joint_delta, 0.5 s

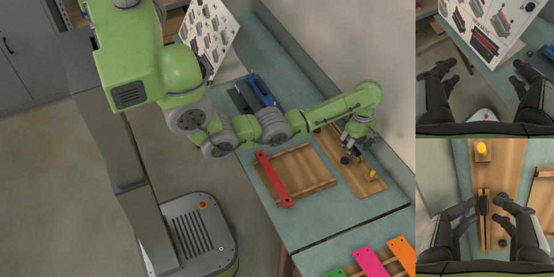R joints 3 23 40 37 137 118 -42, 639 -234 916, 7 -5 -100, -100 0 -7, 27, tips 18 -22 146, 18 21 146, -18 21 146, -18 -22 146. L joints -44 -61 14 141 88 118 -41, 254 306 955, 51 61 -62, 77 -64 0, 101, tips 18 59 146, 18 -58 147, -18 -58 146, -18 59 147. Torso joints 760. Base. Camera -43 -822 1999, 16 60 -78, 93 -36 -8

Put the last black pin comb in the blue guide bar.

R511584419437540476506499t500500500i500500500m500499500r500500500 L499499500500500501500501t500500500i500500500r500500500
